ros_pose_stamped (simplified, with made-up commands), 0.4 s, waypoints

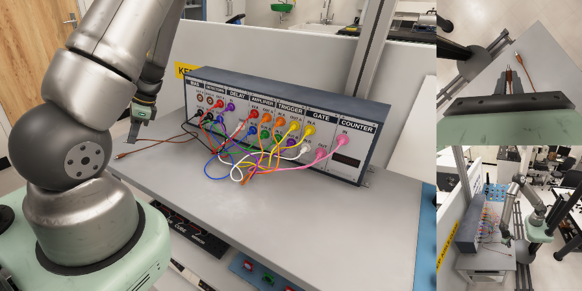R 322 275 904, -30 22 -93, 60 80 0, 11. Base. Camera -78 -336 1306, 69 50 -53, 59 -81 1
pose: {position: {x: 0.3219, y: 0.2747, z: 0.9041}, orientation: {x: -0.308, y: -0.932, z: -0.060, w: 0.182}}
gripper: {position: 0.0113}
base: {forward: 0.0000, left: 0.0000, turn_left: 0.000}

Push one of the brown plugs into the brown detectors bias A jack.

pose: {position: {x: 0.3693, y: 0.2509, z: 0.9331}, orientation: {x: -0.609, y: -0.770, z: -0.118, w: 0.150}}
gripper: {position: 0.0000}
base: {forward: 0.0000, left: 0.0001, turn_left: 0.000}
